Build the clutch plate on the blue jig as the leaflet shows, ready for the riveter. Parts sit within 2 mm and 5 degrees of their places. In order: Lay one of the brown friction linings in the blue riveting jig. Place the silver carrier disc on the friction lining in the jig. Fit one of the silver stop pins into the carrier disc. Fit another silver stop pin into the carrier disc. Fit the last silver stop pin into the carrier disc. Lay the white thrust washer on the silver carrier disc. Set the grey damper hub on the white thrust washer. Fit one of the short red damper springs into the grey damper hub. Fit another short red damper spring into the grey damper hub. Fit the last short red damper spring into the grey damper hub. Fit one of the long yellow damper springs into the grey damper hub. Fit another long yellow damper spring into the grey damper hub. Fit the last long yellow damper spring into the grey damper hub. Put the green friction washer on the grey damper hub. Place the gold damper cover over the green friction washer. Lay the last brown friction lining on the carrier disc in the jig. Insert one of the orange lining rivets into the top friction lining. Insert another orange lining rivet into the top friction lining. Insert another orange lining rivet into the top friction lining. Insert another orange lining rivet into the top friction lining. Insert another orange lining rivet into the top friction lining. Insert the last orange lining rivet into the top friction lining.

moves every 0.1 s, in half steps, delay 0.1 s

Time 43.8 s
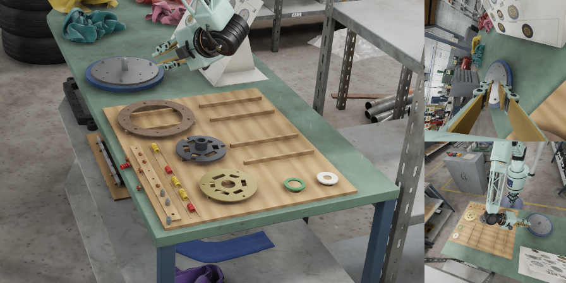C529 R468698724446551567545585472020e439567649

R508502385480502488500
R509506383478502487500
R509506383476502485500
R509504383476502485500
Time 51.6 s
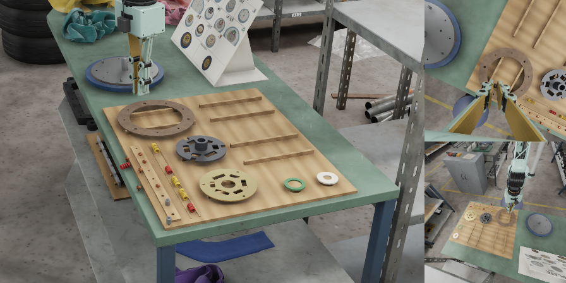C529 R456699680500600498566498425010e394518654

R475496617
R475496617
R475498617
R473498617
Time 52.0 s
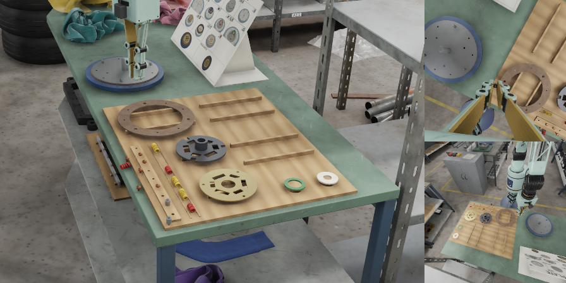C529 R451698704500600498566498425010e390520668

R475498617
R475498617
R475498617
R475498617
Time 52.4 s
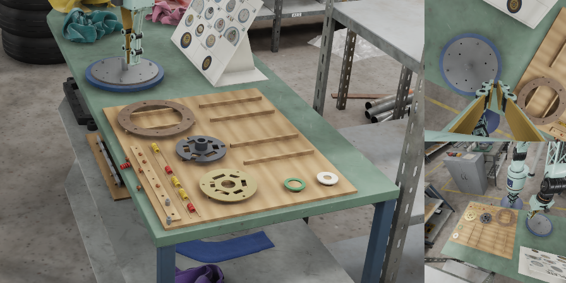C529 R445698728500600498566499425010e386524681

R475498617
R475498613
R478504602
R483514586
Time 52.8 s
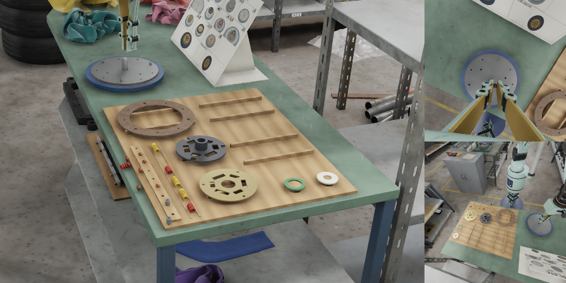C529 R440697752500600498566499425010e381529694

R488534561
R495550538
R499552516
R499542504
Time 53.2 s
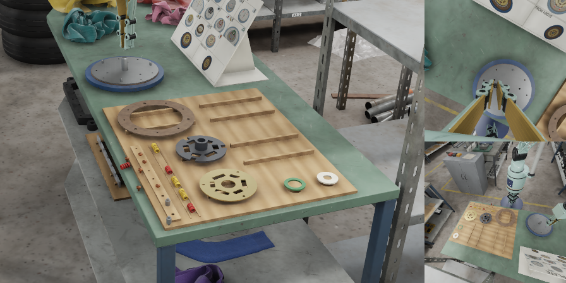C529 R437703765500600498566499425010e381536703

R502524498
hold
hold
hold
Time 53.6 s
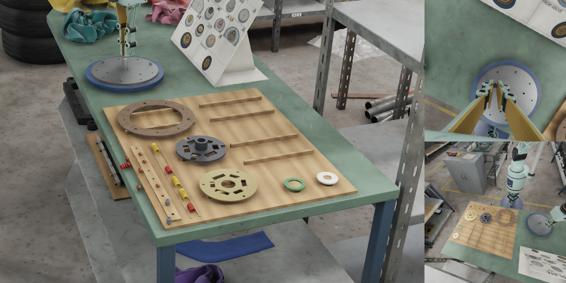C529 R437709766500600500566500425010e383539705

hold
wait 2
R498510500
R496518497
R496522497
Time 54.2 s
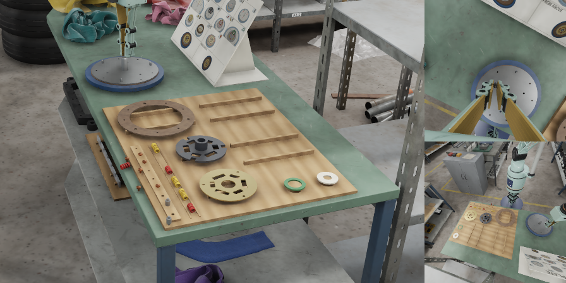C529 R437710766500600500566500425010e383539705

R498518500
R500514500
R502510500
R500506500
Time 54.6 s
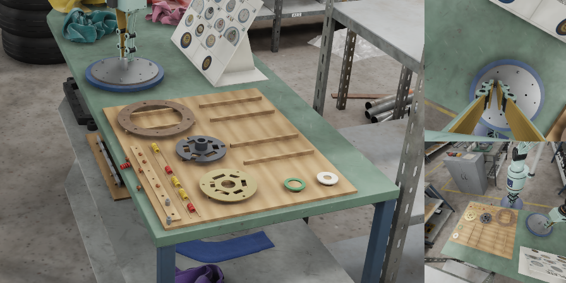C529 R436714765500600500566500425010e384541706

hold
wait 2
R500500500500500500510
R500500500500500500506
hold
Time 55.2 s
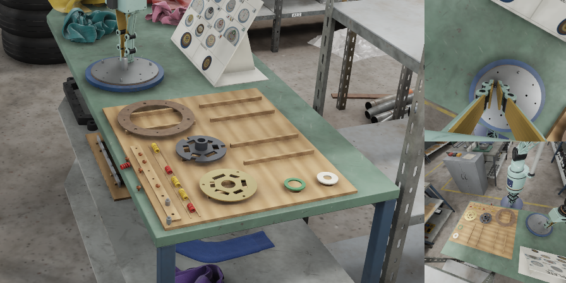C529 R436714766500600500566500425010e384542706

hold
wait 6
R500484500500500500505
R500466498
R502442490
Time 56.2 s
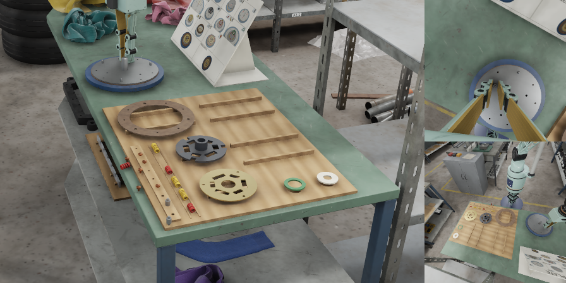C529 R436712766500600500566500425016e383540705

R504432478
R508438459
R514454438
R519478412
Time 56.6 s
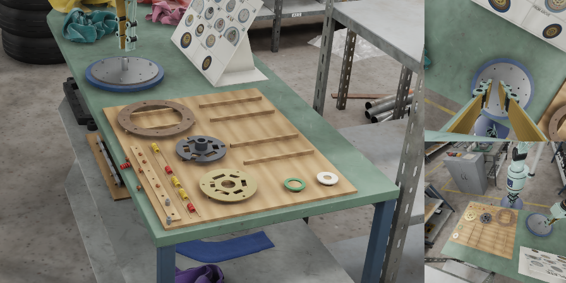C529 R437701761501600501566500425021e381533699

R525492395
R526500389
R525502385
R525502385
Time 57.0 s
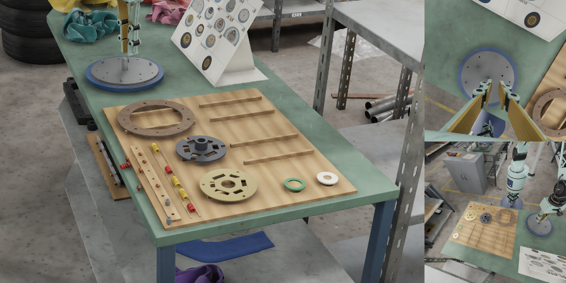C529 R442698741500600501566501425021e383526687

R525502383
R525504385
R527502385
R527502385
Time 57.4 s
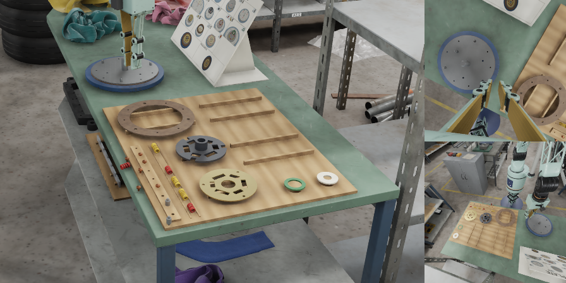C529 R447698717500600502566501425021e388521674

R527504385
R525504385
R525502385
R527502385
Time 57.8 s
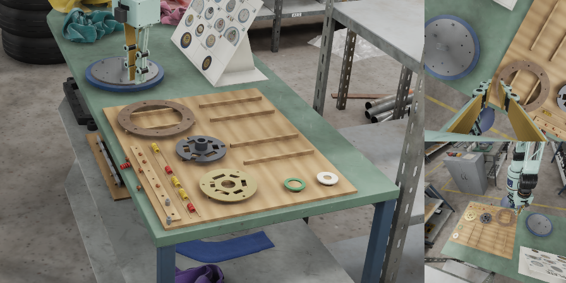C529 R452699694500600502566502425021e392518660

R527502385
R525504385
R525504385
R527504385
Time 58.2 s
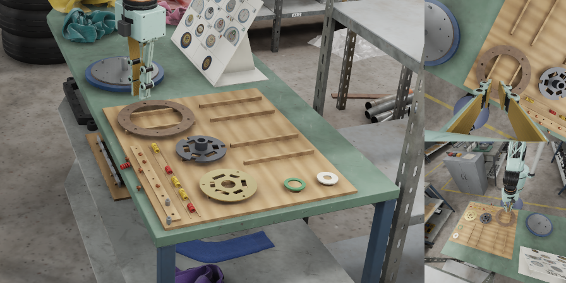C529 R458700667500600502566502425021e397517642

R527502385
R527502385
R527502385
R527504383
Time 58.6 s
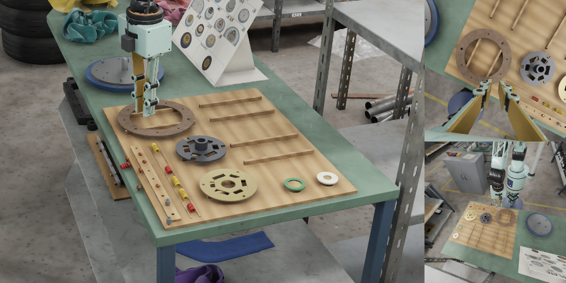C529 R463700643499600502566502425021e401517628

R527504383
R527504383
R527504385
R527504385
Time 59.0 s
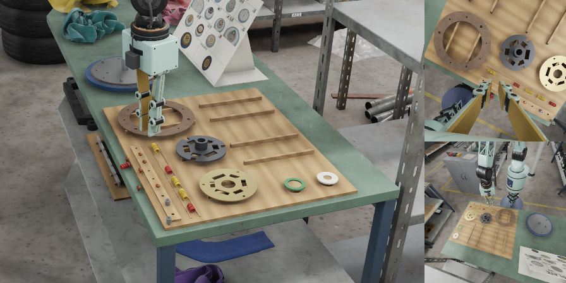C529 R468700622499600502566502425021e403518617

R527504385
R527502383
R529502383
R529504383
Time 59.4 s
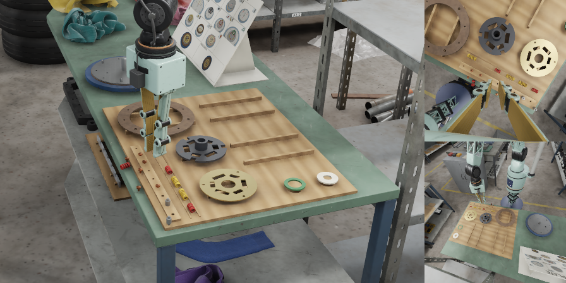C529 R473701599499600502566502425021e406520603

R527506383
R527504385
R526502387
R525504395
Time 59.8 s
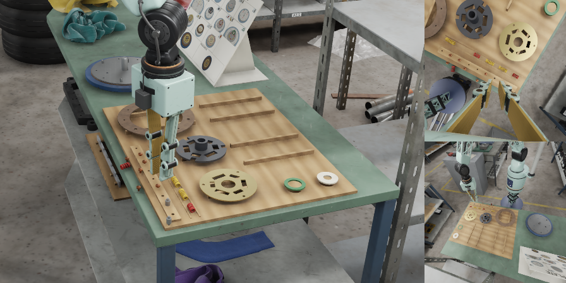C529 R478702575499600502566502425021e408524588

R522508409
R517520436
R512536462
R505544483
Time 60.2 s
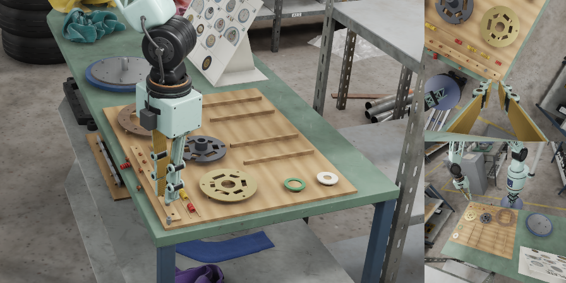C529 R482703556499600502566502425021e410528577

R504536493
R500520500
R502508500
hold
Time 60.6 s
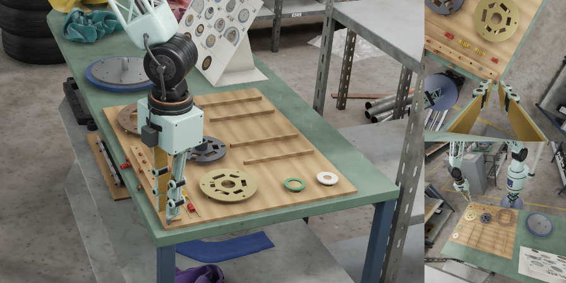C529 R483711554499600501566501425021e414533575

R500500500
hold
hold
R502514500
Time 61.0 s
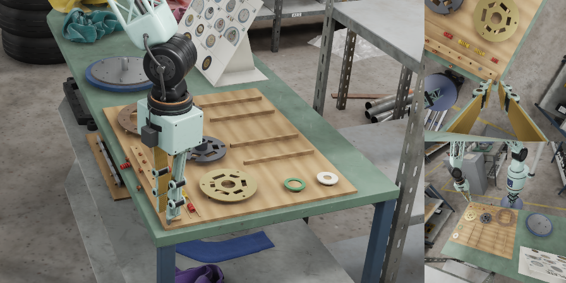C529 R483711554500600500566500425021e414533576

R502528502
R502534502
R500528502
R500516500
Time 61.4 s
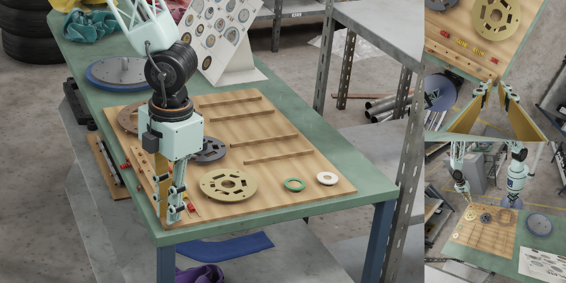C529 R483715554499600500566500425021e417536575

hold
hold
hold
R500500500500500500479
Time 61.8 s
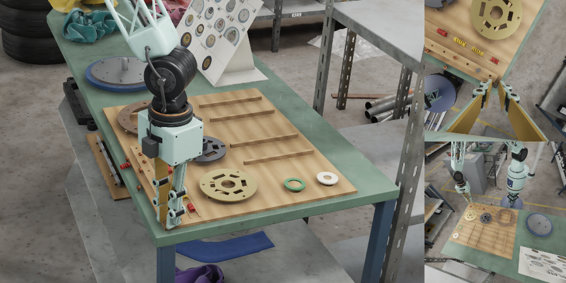C529 R483717554500600500566500425021e418537575

hold
hold
hold
hold
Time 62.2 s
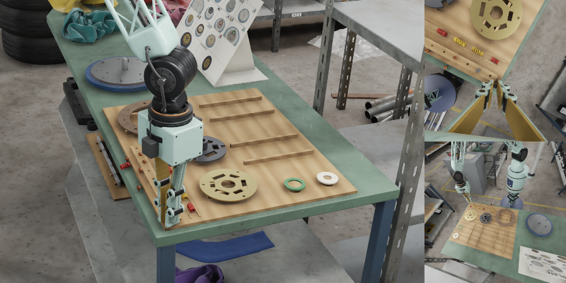C529 R483717554500600500566500425010e418537575

hold
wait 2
R500486500
R500468500
R499446506
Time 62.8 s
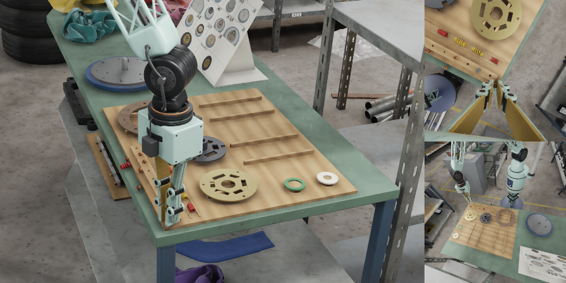C529 R483716554500600500566500425010e417536575

R497436514
R494442529
R490458549
R489480575
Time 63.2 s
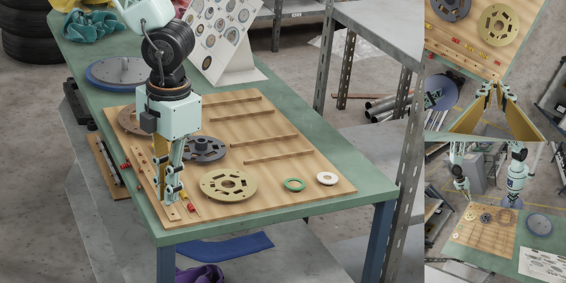C529 R482704558501600500566499425010e411529579

R483490597
R481496608
R480496610
R480498610
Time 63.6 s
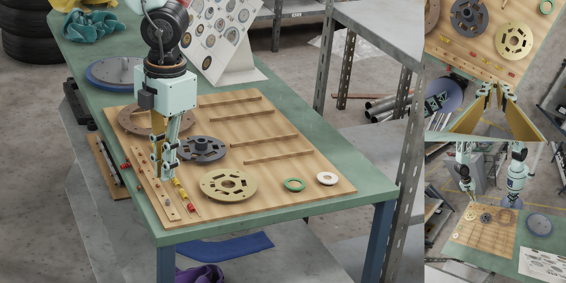C529 R479701578500600498566499425010e408524590

R480498612
R480496612
R480498612
R480498612
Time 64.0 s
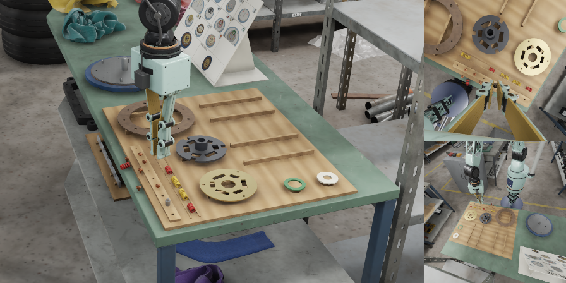C529 R475701601500600498566498425010e406520604

R479498614
R480496612
R480496612
R480498612
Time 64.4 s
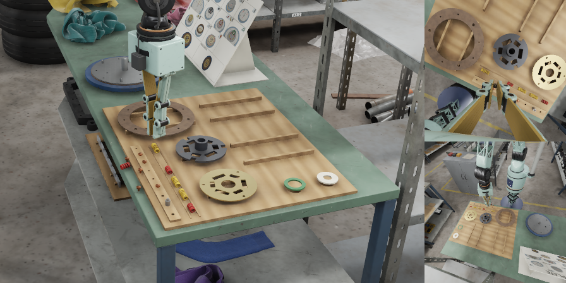C529 R470700627500600498566498425010e404518622

R479498614
R480498612
R480496612
R480498612
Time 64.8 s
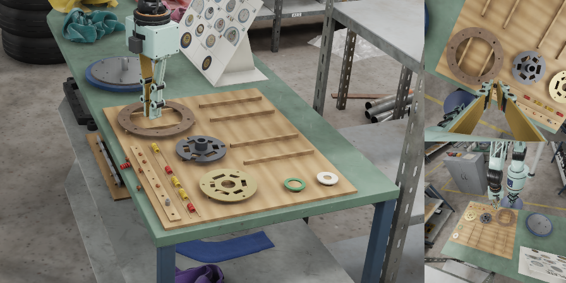C529 R466700647500600498566498425010e401518632

R480498612
R480498612
R480498612
R482498613
